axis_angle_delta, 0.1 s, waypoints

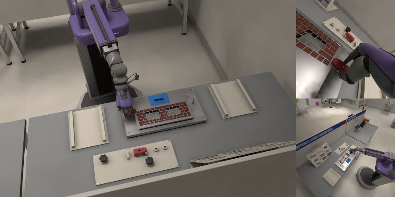R 653 12 73, 0 -1 -100, 99 -16 0, 5, tips 15 28 122, 16 63 122, 7 33 75, -8 29 68, -17 31 60. Base. Camera 1583 -179 1283, -62 20 -76, 36 93 -4

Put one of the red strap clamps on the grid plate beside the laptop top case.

position: 0.1 0.1 -0.6; rotation: 0.23 0.44 0.87 0.4; gripper: 0.0; thumb: 0.1 1.0 -0.3; index: 0.1 -0.7 -0.2; middle: 0.0 0.0 -0.4; ring: 0.0 0.0 -0.3; little: 0.1 0.0 -0.1
base: 0.0 0.0 0.0
